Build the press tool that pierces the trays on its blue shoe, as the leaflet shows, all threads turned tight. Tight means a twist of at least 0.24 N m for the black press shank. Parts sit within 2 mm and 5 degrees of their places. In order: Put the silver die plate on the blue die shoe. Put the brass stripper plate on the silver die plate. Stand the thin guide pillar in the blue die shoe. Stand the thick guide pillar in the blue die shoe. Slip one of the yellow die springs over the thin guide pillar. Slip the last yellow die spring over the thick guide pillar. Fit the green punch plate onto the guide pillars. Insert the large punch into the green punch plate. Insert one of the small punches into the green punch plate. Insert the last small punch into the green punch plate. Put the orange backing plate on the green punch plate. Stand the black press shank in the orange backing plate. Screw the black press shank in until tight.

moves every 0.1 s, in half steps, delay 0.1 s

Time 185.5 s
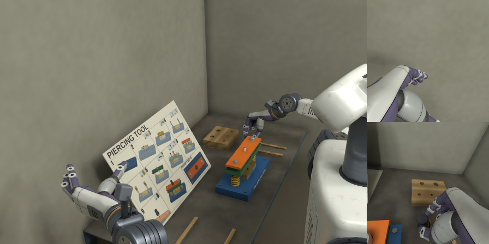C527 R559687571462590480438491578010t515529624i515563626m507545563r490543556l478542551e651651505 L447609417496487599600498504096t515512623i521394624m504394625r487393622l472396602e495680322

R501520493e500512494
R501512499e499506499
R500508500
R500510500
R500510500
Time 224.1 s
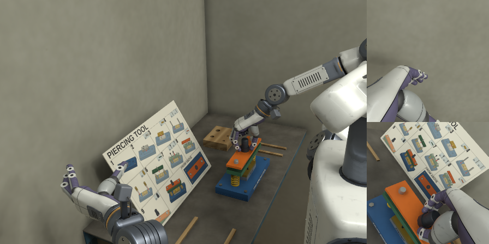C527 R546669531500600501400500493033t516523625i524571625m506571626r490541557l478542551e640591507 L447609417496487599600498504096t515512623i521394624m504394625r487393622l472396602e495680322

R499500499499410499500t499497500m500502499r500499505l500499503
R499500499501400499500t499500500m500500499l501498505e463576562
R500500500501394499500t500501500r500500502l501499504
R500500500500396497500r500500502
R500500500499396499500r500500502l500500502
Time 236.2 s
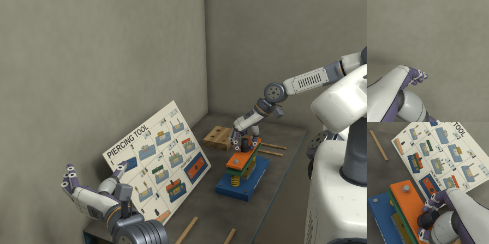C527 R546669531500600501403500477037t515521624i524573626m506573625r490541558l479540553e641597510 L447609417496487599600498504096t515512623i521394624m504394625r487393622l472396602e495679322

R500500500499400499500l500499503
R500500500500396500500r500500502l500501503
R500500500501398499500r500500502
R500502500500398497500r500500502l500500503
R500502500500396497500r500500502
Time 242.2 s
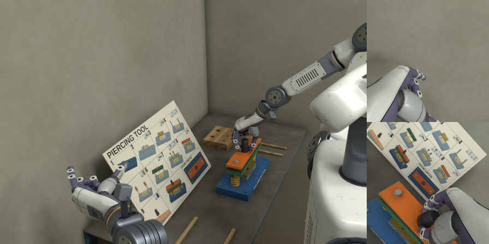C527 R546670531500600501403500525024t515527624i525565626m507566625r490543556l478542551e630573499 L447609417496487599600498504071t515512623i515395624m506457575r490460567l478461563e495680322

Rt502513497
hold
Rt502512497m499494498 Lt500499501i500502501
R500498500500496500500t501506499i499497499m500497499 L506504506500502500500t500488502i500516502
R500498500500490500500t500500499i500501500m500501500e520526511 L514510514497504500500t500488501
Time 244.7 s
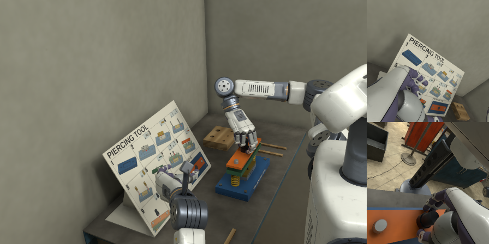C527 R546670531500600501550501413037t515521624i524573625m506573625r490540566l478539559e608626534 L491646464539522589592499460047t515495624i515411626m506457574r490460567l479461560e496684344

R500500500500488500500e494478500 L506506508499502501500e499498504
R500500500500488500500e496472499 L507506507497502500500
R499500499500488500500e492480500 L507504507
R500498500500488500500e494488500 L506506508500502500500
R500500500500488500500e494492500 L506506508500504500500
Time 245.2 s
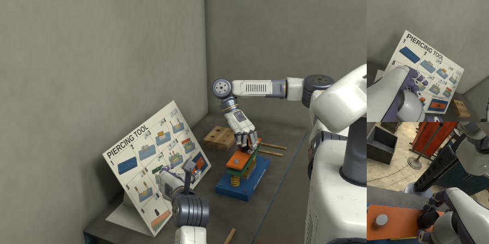C527 R546669531500600501559501419037t515521624i524573625m506573625r490540566l478539559e606621534 L493647466541523588591499458047t515495624i515411626m506457574r490460567l479461560e496684345

R500500500500490500500e494492500 L507506507499504501500
R500500500500490500500e494492500 L507506507
R500498500500488500500e494490500 L506506508499502501500
R500500500500488500500 L507506510497502500500
R500502500500488500500 L509504508
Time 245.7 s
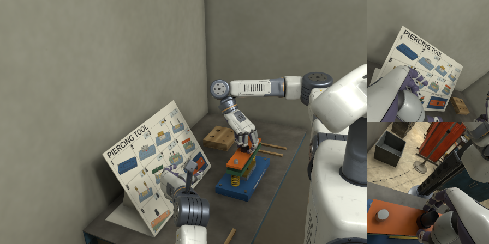C527 R546669531500600501568501426037t515521624i524573625m506573625r490540566l478539559e605619534 L495649469543525587590499456047t515495624i515411626m506457574r490460567l479461560e496684347

R500500500500490500500 L507504507499502501500
R500500500500490500500 L513512515497504503500
L532528539493510504500
L552544561489516506500
L565550574487520507500
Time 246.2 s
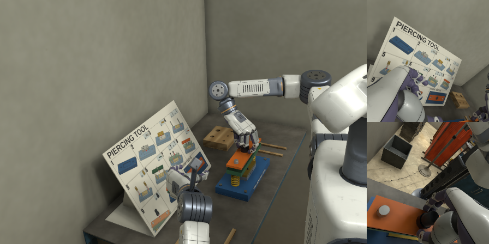C527 R546669531500600501572501430037t515521624i524573625m506573625r490540566l478539559e604618534 L503656478549531581586499449047t515495624i515411626m506457574r490460567l479461560e496684353

L567552575487520507500
L564552572489520509500e503484561
L564552572487520510500e489464558
L562550571489518512500e474440556
L560548568490516510500e473428557
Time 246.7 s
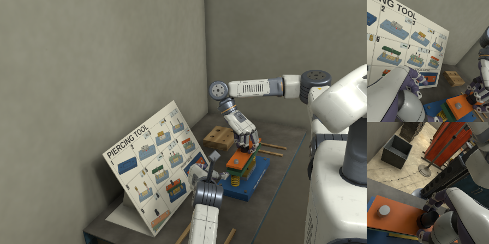C527 R546669531500600501571501430037t515521624i524573625m506573625r490540566l478539559e604618534 L520669496559543568576500434047t515495624i515411626m506457574r490460567l479461560e495677368

L555544561493512507500e483436556
L548538551494508503500e497452552
L541532542e507470545
L533526535e512486537
L529520528e516500529
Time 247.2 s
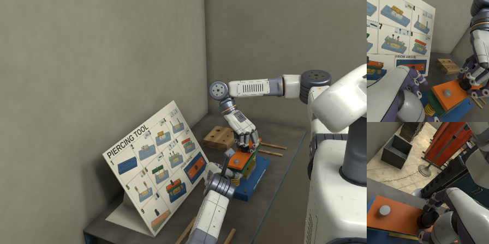C527 R546670531500600501571501430037t515521624i524573625m506573625r490540566l478539559e604618534 L531678507561547564572500431047t515495624i515411626m506457574r490460567l479461560e494666380

L520514519
L512508511
hold
hold
hold
hold
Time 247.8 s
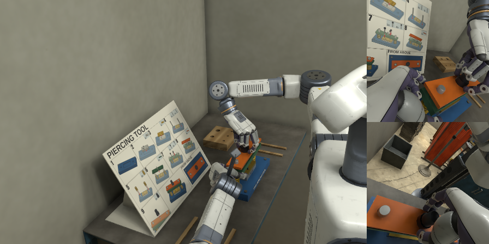C527 R546669531500600501571501430037t515521624i524573625m506573625r490540566l478539559e604618534 L533680510561547564572500431047t515495624i515411626m506457574r490460567l479461560e497667383

R499500501500506500500t500508500i500493500m500495500e499490499
R499500501500516500500t500510500i500490500e504478496
R499500501500544500500t500504500i500496500m500495500e514452488
R500500500499572501500t500499500m500495500e526438481
R501498501499590501500t501503499i499498499m500498499 L500500500
R501498501500594500500t502517496i499491498m500494497r500500498l501500499
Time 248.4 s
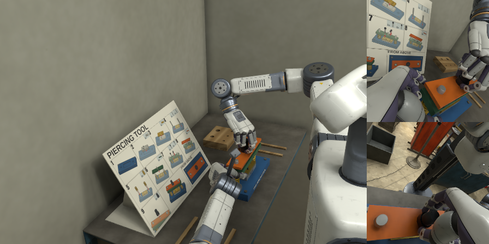C527 R546669531500600501534500406027t515525624i524568625m507568626r490540566l478539559e608607531 L533680509561547564572500431047t515495624i515411626m506457574r490460567l479461560e496667383

R501500501501598501500t503528491i498486496m499488494r500500497l501500497
R500500500501600501500t504531488i498483495m499484493
R501498501500602503500r500500497l501500497e574476460
R500498500500604503500t503529488r500500497e587504461
R500500500500604503500t503528489l500500498e588508457
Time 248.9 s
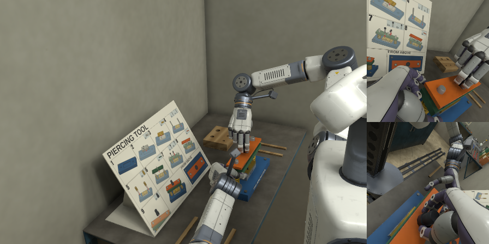C527 R546670531500600501456501410022t515529624i524566625m506567625r490540562l479540556e625598521 L533680509561547564572500431047t515495624i515411626m506457574r490460567l479461560e496667383

R501500499500604500500t503526490i497485495m499486494r500500497l500500498e578494450
R499498499500604500500t503524491i497486496m499486495l500500498
R500500500501602501500t503523492m500487495r500501497l500501498e540448438
R500500500501600501500t502522492i498487496l500501498
R500498500501598501500t502521493m500489496r500501498
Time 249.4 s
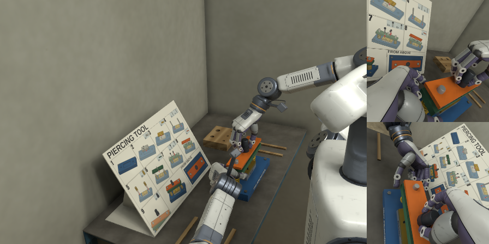C527 R546670531501600501402501481023t515529624i524566625m506567625r490541558l479540553e638588507 L533680509561547564572500431047t515495624i515411626m506457574r490460567l479461560e497667383

R500498500501578501500t502520493i498488496r500501498l500501499
R499498499501542501500t502520494l500501499
Rt502519494i498488497r499501499
Rt503520494r499502499
hold
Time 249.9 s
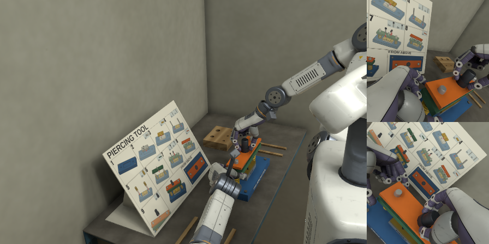C527 R546670531500600500403499525023t514528624i524566625m506567625r490542556l478542551e630573499 L533680510561547564572500431047t515495624i515411626m506457574r490460567l479461560e497667383

Rt502517495i499491497m500491497r500501500 Lt500495500i500504500
R499500501500494500500t500506499i499497499m500497499r500499500e513516507 Lt500487500i500511500
R499500501500488500500t500499500i500501500m500501500e527536515 Li500511500
R499500501500468500500t500498500i500503500m500503500 Lt500495500i500506500
R499500501500448500500t500496500i500505500m500505500 Lt500494500i500504500r500500499l500500499
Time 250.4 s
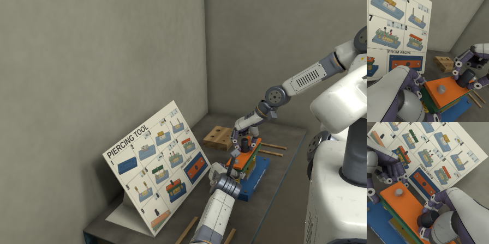C527 R546669531500600501402500519026t515526624i524567625m506568625r490542556l478542551e635580502 L533680509561547564572500431035t515488624i515419626m506457574r490460567l479461560e496667383

R499500501500434500500t500494500i500506500m500506500r500498503l500499501 Lt501482498i502517498m500500497r500500497l500500497
R499500501500422497500t500494500i500504500m500503500r500498506l501498505 Lt502470494i503529494l501500497
R500500500500408497500t500497500r500499505l500499504e486590561 Lt502469493i503529493m500500497r500500497
R500502500499398499500r500500503l500499503 Lt503465491i504534491m500500497r500500497l501499497
R500502500500396500500t500501500r500500502l500500502 Li504534490m500500497r500500497
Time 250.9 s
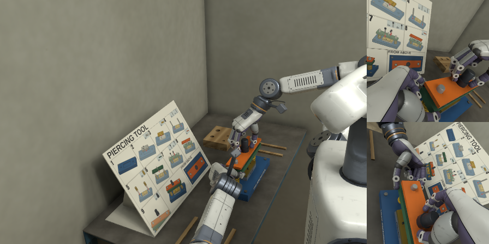C527 R546669531500600501412500453038t515520624i524573625m506573625r490540561l478540555e638605516 L533680509561547564572500431032t515486624i515421626m506457571r490460563l479461557e497667383

R499500499500394500500r500500502 Li504533491m500500497r500500497
R500500500500396497500r500500502l501500502 Lt502468492i503532492m500500497r500500497l500500498
R500500500500396497500r500500502 Lt502470493i503530493m500500497l500500498
R500502500500396497500r500500502l500500502 Lt502472494i503527494m500500497r500499497l500500498
R500502500500398497500r500500502l500500502 Lt502474495i504525495m500500497l500499498
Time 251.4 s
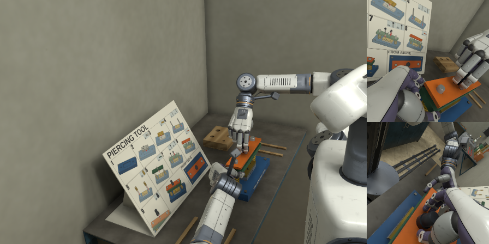C527 R546669531499600500493500400037t515521624i524573625m506573625r490540564l478540558e619619530 L533680510561547564572500431031t515485624i514421625m506457565r490460558l479460553e497667383

R500502500501400499500 Lt502476495i504524495m500499498
R500502500501426499500r500500501 Li503524495r500499499
R500500500501460499500 Lm500499499l500499499
R503500500501482499500 Lt501474494i502527494r499499499
R503500500501490499500 Lt502472494i503529493r499499499
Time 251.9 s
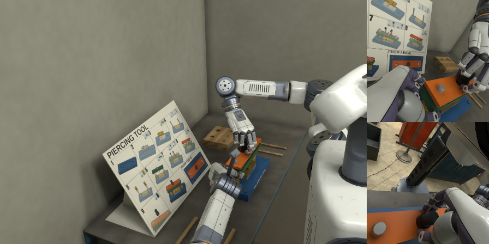C527 R545669531499600500545501411037t515521624i524573625m506573625r490540566l478540559e608627534 L533680510561547564572500431032t515485624i515420626m506455563r490459557l478458551e497667383

R501502501500490497500e493492502 Lr499499499e499498501
R500502500501490499500 Lt502472494i503528494
R501502501500488500500e494478500 Le500498503
R501500501500488500500e493474499
R500500500500488500500e496474499
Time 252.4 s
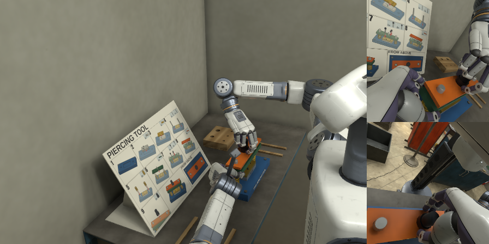C527 R546669531500600501554501416037t515521624i524573625m506573625r490540566l478540559e607623534 L533680510561547564572500431032t515485624i515420625m506455563r489458556l478458551e497667383

R499500499500488500500e492482500
R499500499500488500500e494488500
R500500500500488500500e490496502
R500500500500488500500e497496500 Lt502473494i504527494r500499500
R500500500500490500500
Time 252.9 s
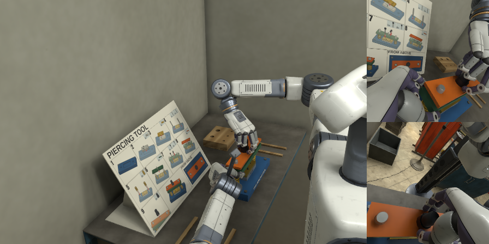C527 R546669531500600501563501422037t515521624i524573625m506573625r490540566l478540559e605621534 L533680509561547564572500431032t515485624i515420626m506455563r489458556l478458551e497667383

R500500500500490500500e494490500
R500500500500490500500e492486500 Lt501472494i502529493
R500500500500488500500
R500500500500488500500
R500500500500492500500
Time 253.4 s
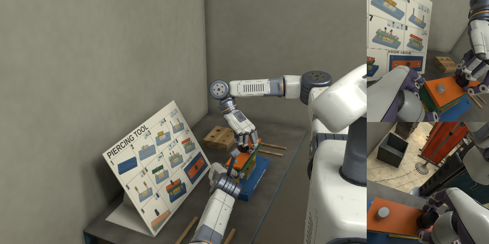C527 R546669531500600501570501429037t515521624i524573625m506573625r490540566l478540559e604618534 L533680510561547564572500431032t515485624i514420625m506455563r490457556l478458551e497667383

R500500500500496500500 Li504528494
hold
hold
hold
R499500501500506500500t500505500i500495500m500495500
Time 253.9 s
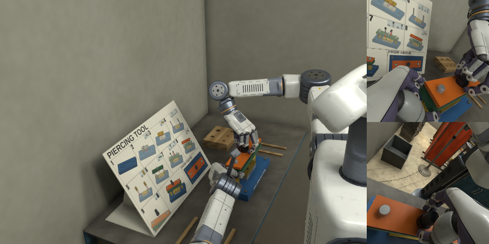C527 R546669531500600501572501430037t515521624i524573625m506573625r490540566l478540559e604617534 L533680510561547564573500431032t515485624i515420626m506455563r490457556l478458551e497667383

R497500503500516500500e500482497
R497500503500544500500t500505500i500495500m500495500e511450488
R499498501500572500500t500505500i500495500m500495500e526436481
R501498501499590501500i499500500m500498500
R501500501500596503500t500502499i499499499
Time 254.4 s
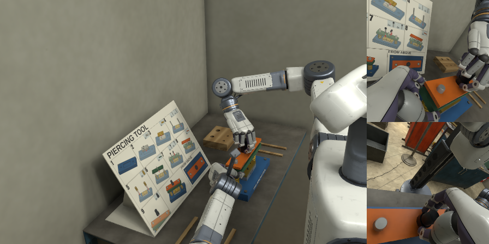C527 R545669531500600501534500406026t515527625i524567626m506568626r490540566l478540559e608607531 L533680510561547564573499431032t515485624i515420626m506455563r490457556l478458551e497667383

R501500501501598501500t502514496i499493498m500493497r500500498l501500499
R501500501500600500500t503523492i498486496m500488495r500500497l501500497
R501498501499602501500t502521493i498488497e574476460
R503498500500602503500t502523492i498487496m500487495r500500497e588502460
R501498499501602501500t502522493i498488497m500488496r500500497l501500498e587506456
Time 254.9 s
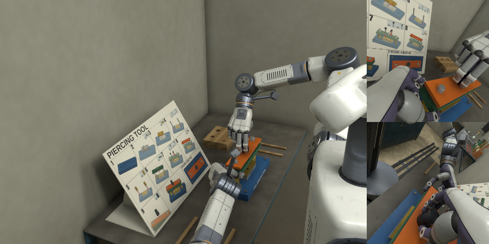C527 R546670532500600500440500420023t515529624i524567625m506567625r490540562l479540556e625598521 L533680510561547564573499431032t515485624i515420626m506455563r490457556l478458551e497667383

R501498499501602501500t502520494m500489496l501500498e579494449
R500498497501604501500t503522492i498487496m499487495r500500497l500500498
R500498500501604501500t503519494i498490497m499490496l500500498e542448438
R500498500500602500500t505520493i498490497m499489495r500501497l500500498
R499498501500600503500t507521493i497489497m500488495l500501498
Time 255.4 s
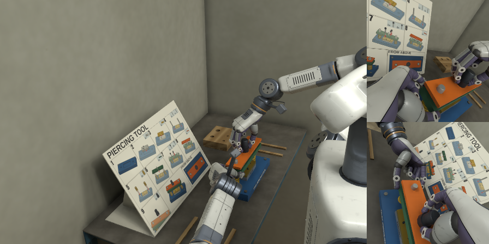C527 R546670531501600500400501498022t511529623i525566625m506566625r490540558l479540553e638588507 L533680510561547564572499431032t515485624i515420626m506455563r490457556l478458551e497667383

R499498499501578501500t509523492i497487496r500501498l500501498
R497498497501540501500r500501498
R500500500500496500500l500501499 L500500500500500500500
hold
Rt511522492r499502499
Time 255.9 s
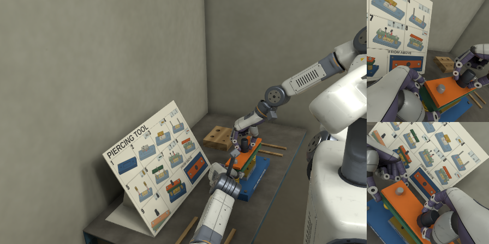C527 R546670532500600500401500517021t511530623i524566625m506565624r490541556l478541551e633578501 L533680510561547564573499431032t515485624i516420626m506455563r490457556l478458551e497667383

Lt503472494
hold
hold
R499498499500494500500t509519494i498489497m500492497
R496498499499482501500t504508498i499495499m500497499
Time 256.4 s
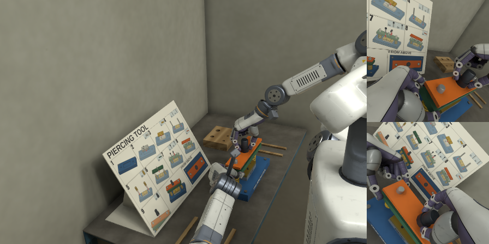C527 R546670531500600501401500515022t512529623i524566625m506565624r490543556l478542551e633578502 L533680510561547564573499431032t515485624i516420626m506455563r490457556l478458551e497667383

R497498497497452500500t500499500i500501500m500501500 L503500500
R497498497499420499500t499498500i500503500m500503500
R499500499500398500500t499497500i500505500m500505500
R497500500500390500500t500495500i500506500m500507500r500498504l500500502
R497500500500386500500t501495500i500503500m500505501r500499504l500499503
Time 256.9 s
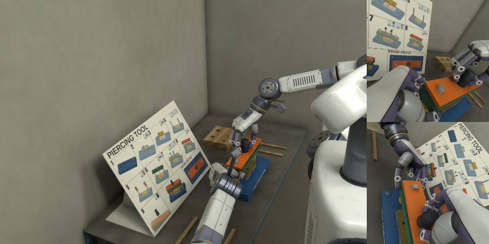C527 R545670531500600500413500450032t512524624i524572625m506570624r490542556l478542551e638604516 L533680509561547564573500431032t515485624i515420626m506455563r490457556l478458551e497667383

R499500501500386500500t502496500i500501500r500498507l501497504
R500498500500384500500t502499500l501498505
R500500500499388499500r500500504l500500503
R500500500499420499500r500500502l500500503e436534535
Rr500500502
